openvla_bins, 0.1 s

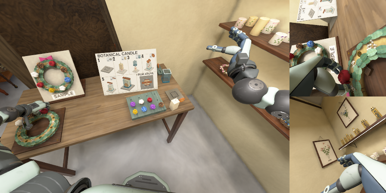R 262 -196 388, -50 -67 55, 80 -60 -1, 81, tips 13 -10 103, 18 89 104, 3 90 105, -11 90 102. L -629 86 705, -42 36 83, -49 68 -54, 38, tips 13 -12 105, 21 -62 106, 5 -62 106, -9 -36 47. Base. Camera 674, 0 -63 -77

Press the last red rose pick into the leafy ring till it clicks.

128 128 128 128 128 128 255 128 128 128 128 128 128 128 128 128 128 128 128 130 123 121 128 128 128 164 128 128 128 127 127 127 128 127 127 128 128 128 128 128 128
